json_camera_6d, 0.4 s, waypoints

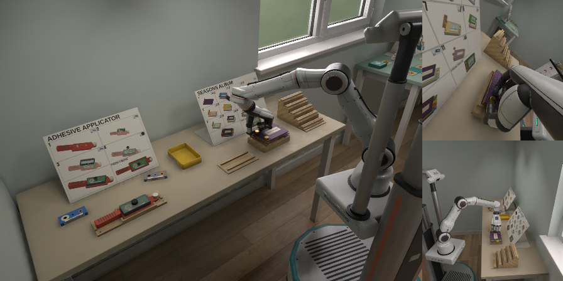R 242 -38 1636, 4 85 53, 83 -33 45, 13, tips 24 42 154, 25 91 156, 9 62 105, -14 57 94, -31 56 83. Base. Camera 924, -4 -84 -54
{"arm": {"position": [0.242, -0.038, 1.636], "rotation": [-0.559, -0.420, 0.715, 0.828, -0.327, 0.455], "gripper": 0.013, "thumb": [0.024, 0.042, 0.154], "index": [0.025, 0.091, 0.156], "middle": [0.009, 0.062, 0.105], "ring": [-0.014, 0.057, 0.094], "little": [-0.031, 0.056, 0.083]}, "base": [0.000, 0.000, 0.000]}

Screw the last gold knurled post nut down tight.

{"arm": {"position": [0.241, -0.040, 1.637], "rotation": [-0.987, -0.047, 0.152, 0.153, -0.540, 0.827], "gripper": 0.013, "thumb": [0.024, 0.042, 0.154], "index": [0.025, 0.090, 0.157], "middle": [0.009, 0.062, 0.105], "ring": [-0.014, 0.057, 0.094], "little": [-0.030, 0.055, 0.084]}, "base": [0.000, 0.000, 0.000]}
